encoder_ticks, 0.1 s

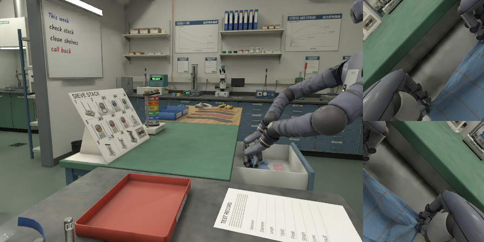R joints 62 36 -99 101 27 -57 75, 511 -98 729, -5 -1 -100, 98 21 -6, 0, tips 16 37 123, 22 48 125, 4 51 123, -12 43 119, -28 49 109. L joints 56 36 -92 101 25 -60 71, 509 97 728, -6 1 -100, -98 20 6, 0, tips 15 -34 123, 21 -48 125, 3 -45 124, -12 -47 122, -27 -49 109. Torso joints 675. Base. Camera 544 1253 1150, 26 -95 -18, -97 -26 1
2754,2454,921,3193,2352,1396,2905,0,16,37,123,22,48,125,4,51,123,-12,43,119,-28,49,109,2686,2460,1007,3195,2336,1371,2854,0,15,-34,123,21,-48,125,3,-45,124,-12,-47,122,-27,-49,109,675,0,0,2048

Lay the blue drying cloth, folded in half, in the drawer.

2754,2454,921,3193,2352,1396,2905,0,18,59,113,19,35,118,4,50,122,-13,48,121,-28,52,110,2686,2461,1007,3197,2333,1371,2855,0,18,-58,113,19,-35,118,4,-43,121,-13,-51,122,-28,-52,110,675,0,0,2048
